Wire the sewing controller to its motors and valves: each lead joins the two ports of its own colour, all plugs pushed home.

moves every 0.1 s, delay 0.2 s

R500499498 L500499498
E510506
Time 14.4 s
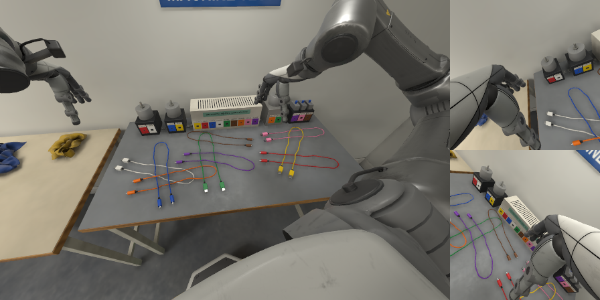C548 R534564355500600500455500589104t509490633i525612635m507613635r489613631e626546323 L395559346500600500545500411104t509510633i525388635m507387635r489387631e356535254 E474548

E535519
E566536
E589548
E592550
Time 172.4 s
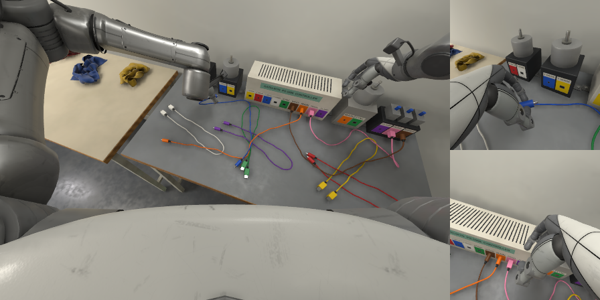C562 R599588358468594510542505591013t516530623i518572624m507547580r489543571e648513258 L486619381536590524557499418001t518461622i521437623m507451567r489454560e408533334 E500562

L509508521501467500500t501486495
L509512525501474500500t501486495
L509516526501483500500t501486495
L507521523t502486495
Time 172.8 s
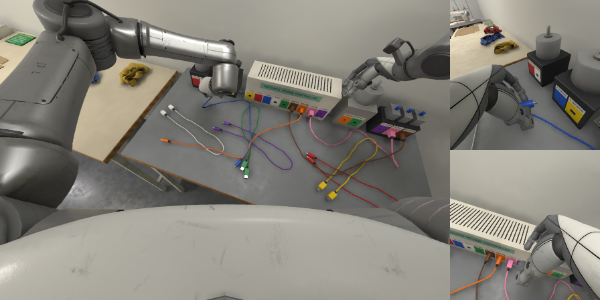C562 R599588358468594510542505591013t516530623i518572624m507547580r489543571e648513258 L488621390520590539590499456001t518461622i521437623m507451567r489454560e426541340 E500562

L505521517
L503518511
L502511506
Lt501488496i500512494
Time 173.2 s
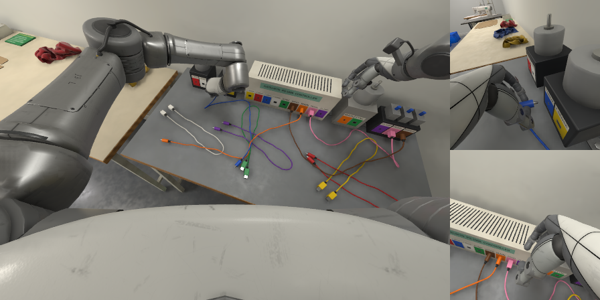C562 R599588358468594510542505591013t516530623i518572624m507547580r489543571e648512258 L491629400513590541596500471001t518461622i521437623m507451567r489454560e438549340 E500562

L500500500501500500500t501493498i499508497
L499499499t501495498i499506497
Lt501494498
hold
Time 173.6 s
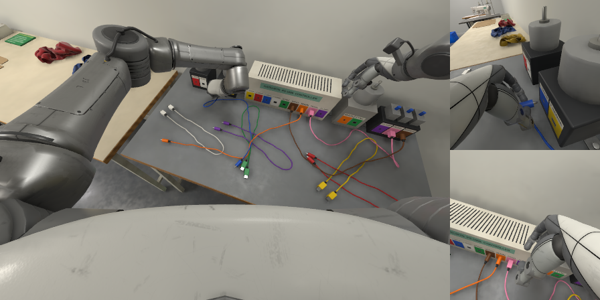C562 R599588358468594510542505591013t516530623i518572624m507547580r489543571e648513258 L492632402513590542595500470002t518462622i519437623m507451567r489454560e440552340 E500562

L500499501
L502500503502500499500
L503500504
L502499503
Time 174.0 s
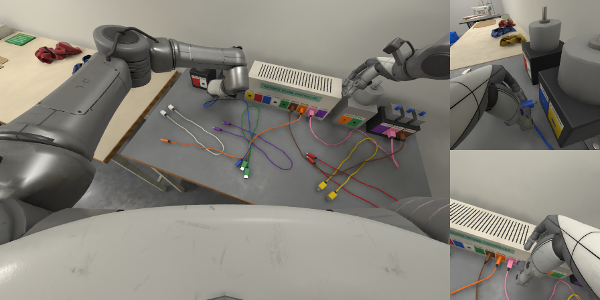C562 R599588358468594510542505591013t516530623i518572624m507547580r489543571e648513258 L492632402513590542595500470003t518462622i519436623m507451567r489454560e440552340 E500562

L501498503
L500498502
L500498501
L500499501
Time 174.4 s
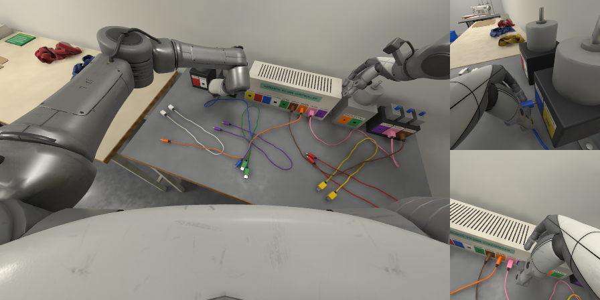C562 R599588358468594510542505591013t516530623i518572624m507547580r489543571e648513258 L493633404514589544596500470003t518462622i519436623m507451567r489454560e441552340 E500562

L499501501
L497503500
L498502500
hold
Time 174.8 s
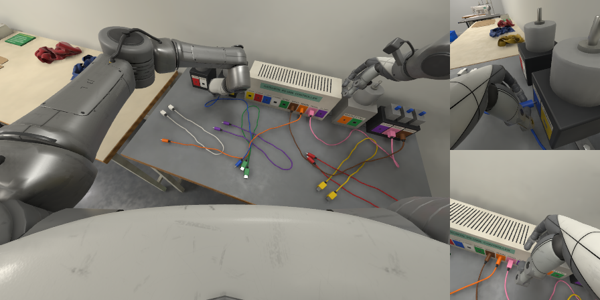C562 R599588358468594510542505591013t516530623i518572624m507547580r489543571e648513258 L493633405514589544596500470003t518462622i519436623m507451567r489454560e442552340 E500562

L499498501
L500498501
L500498501
Lt501491497i501508496
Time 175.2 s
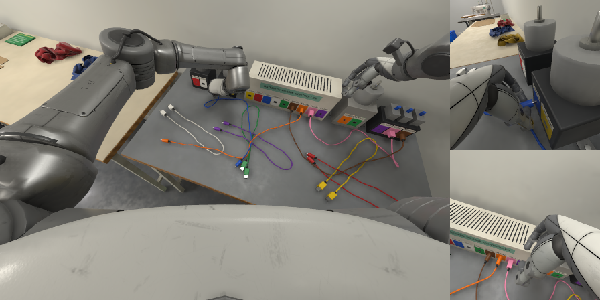C562 R599588358468594510542505591013t516530623i518572624m507547580r489543571e648513258 L493633405514589544595500470003t518462622i519436623m507451567r489454560e442553340 E500562

Lt502490497i502510496
Lt501488496i502511495
Lt502486495i503513494
Lt503477490i505521488m500501501r500500501
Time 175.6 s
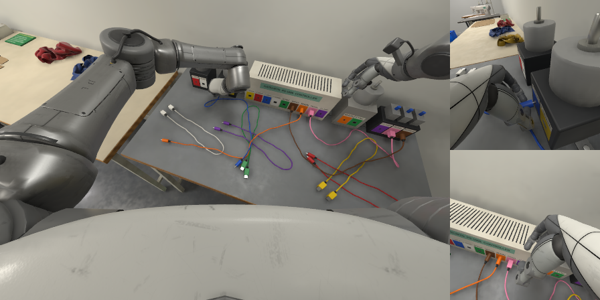C562 R599588358468594510542505591013t516530623i518572624m507547580r489543571e648513258 L493633405514589544596500470002t518462622i519437623m507451567r489454560e442553340 E500562

Lt504469484i506528480
L500499502t504469484m500500501
L501499504t504469484
L502498505t504470485r500500499
